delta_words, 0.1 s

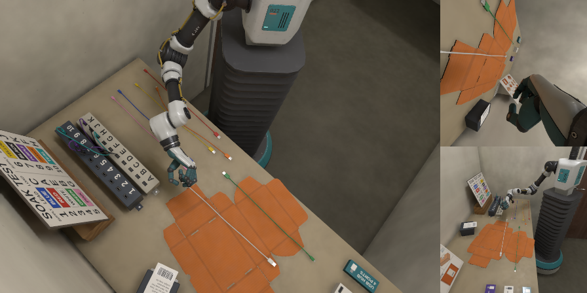R -27 1044 300, -19 39 -90, 98 4 -18, 3, tips 17 34 107, 18 61 108, 6 44 74, -10 40 67, -21 39 60. Base. Camera 2041, 10 91 40, 99 -11 0

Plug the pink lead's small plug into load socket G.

R left 13 down 22 away 16 tipaway 4 ccw 2 tipleft 3 close 1t500500500i500500500m500499500l500500500
